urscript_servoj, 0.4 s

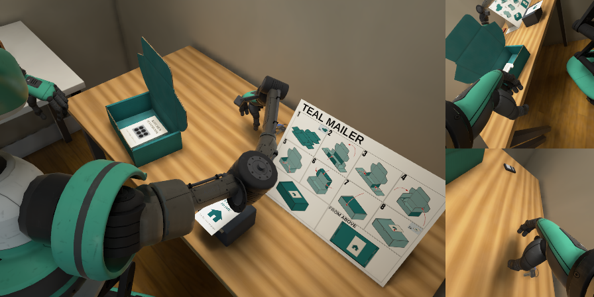R joints 71 47 -53 55 87 -63 -39, 657 -367 73, 0 -2 -100, 81 59 -1, 69, tips 15 5 125, 24 89 125, 6 89 125, -10 40 66, -21 39 59. L joints 73 70 -64 102 113 -72 -55, 466 237 137, 0 -2 -100, -14 99 -2, 37, tips 15 -21 124, 21 -73 125, 4 -73 125, -13 -73 122, -28 -75 109. Torso joints 231. Base. Camera -212 -456 848, 67 14 -73, 21 -98 0
servoj([1.2432, 0.8177, -0.9241, 0.9615, 1.5128, -1.0925, -0.6839]) # right
rq_move(72) # right
set_thumb([0.015, 0.005, 0.125]) # right
set_index([0.024, 0.089, 0.125]) # right
set_middle([0.006, 0.089, 0.125]) # right
set_ring([-0.010, 0.040, 0.066]) # right
set_little([-0.021, 0.039, 0.059]) # right
servoj([1.2775, 1.2195, -1.1084, 1.7877, 1.9792, -1.2499, -0.9658]) # left
rq_move(155) # left
set_thumb([0.015, -0.021, 0.124]) # left
set_index([0.021, -0.073, 0.125]) # left
set_middle([0.004, -0.073, 0.125]) # left
set_ring([-0.013, -0.073, 0.122]) # left
set_little([-0.028, -0.075, 0.109]) # left
set_torso([0.231])
set_base([0.000, 0.000, 0.0000])

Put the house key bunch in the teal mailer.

servoj([1.2310, 0.8457, -0.9508, 0.9575, 1.3272, -0.8767, -0.7379]) # right
rq_move(71) # right
set_thumb([0.015, 0.004, 0.125]) # right
rq_move(156) # left
set_thumb([0.015, -0.020, 0.124]) # left
